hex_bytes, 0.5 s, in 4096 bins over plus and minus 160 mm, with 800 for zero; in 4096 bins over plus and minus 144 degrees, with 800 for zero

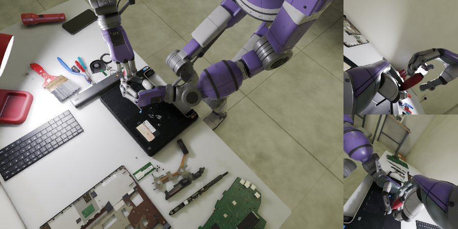R -95 626 476, -1 100 -4, 43 -3 -90, 40, tips 15 19 124, 24 75 125, 6 74 125, -10 40 66. L -101 681 470, -80 2 60, 60 5 80, 10, tips 16 -30 125, 21 -54 126, 4 -55 125, -10 -34 99. Base. Camera 788, 7 89 45, 100 -8 0

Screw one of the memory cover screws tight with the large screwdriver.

7EF80680B801800500962800800800800800800800800800800800800800800800800800800E58800800800800800800800800800800800800800800800
